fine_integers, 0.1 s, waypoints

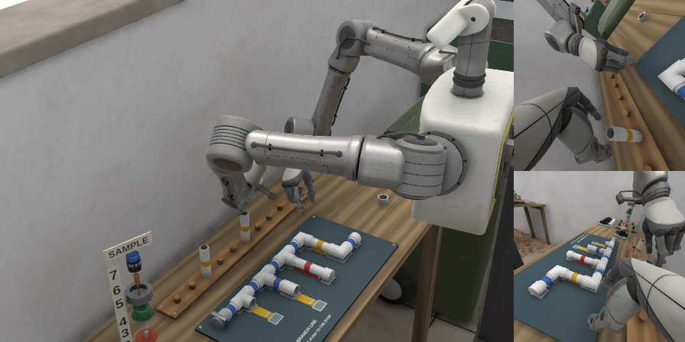R 510 -209 92, -41 5 -91, 14 99 0, 29, tips 13 19 134, 16 82 136, 6 47 80, -11 44 71. L 648 -62 139, 37 4 -93, -12 99 0, 32, tips 13 -18 134, 16 -84 136, 7 -47 80, -11 -44 71. Base. Camera -135 1336 1245, 40 -75 -52, -89 -45 -4
51025,-20945,9152,-1872,-27148,-362,2894,1344,1949,13440,1634,8237,13566,648,4688,7998,-1086,4353,7114,64808,-6247,13913,-1640,27535,294,3159,1315,-1751,13405,1645,-8396,13559,670,-4663,7969,-1093,-4353,7127,0,0,0

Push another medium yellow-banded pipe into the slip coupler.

50965,-21024,9164,-1760,-27275,-364,2109,1444,2549,13440,1635,7637,13566,643,4697,8017,-1087,4366,7011,64808,-6247,12413,-1653,27690,282,2514,1415,-2251,13405,1645,-7896,13559,695,-4698,7947,-1086,-4357,7067,-7,-41,-2
